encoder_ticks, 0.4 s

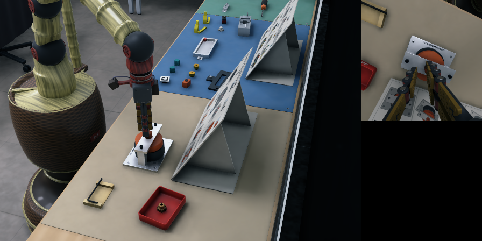R joints 19 17 20 74 0 69 -56, 632 -208 124, -1 0 -100, -60 80 1, 20. Torso joints 22. Base. Camera 1268 -1045 933, -41 68 -60, 86 51 -2
2266,2245,2275,2893,2049,2831,1413,20,22,0,0,2048

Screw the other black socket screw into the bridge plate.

2282,2261,2270,2875,2046,2834,822,20,22,0,0,2048
